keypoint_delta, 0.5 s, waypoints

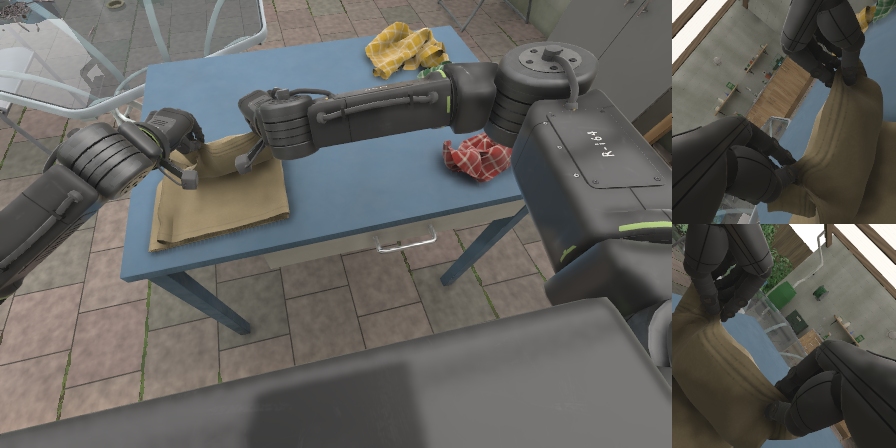R -143 395 429, -12 92 38, -56 -38 74, 1, tips 14 30 104, 19 44 106, 3 43 107, -10 39 102, -23 40 92. L -259 397 392, -11 92 38, -19 36 -91, 0, tips 17 -42 101, 19 -53 108, 4 -38 103, -10 -39 102, -24 -40 92. Base. Head -12 60. Camera 1331, 0 87 50, 100 0 0

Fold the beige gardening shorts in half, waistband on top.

R517540448487478545493476536t505541473i495471484m503484490r500500500l500500500 L517538447487481539488475536t503470477i496534483m500507496r500500500l500500500 E499499
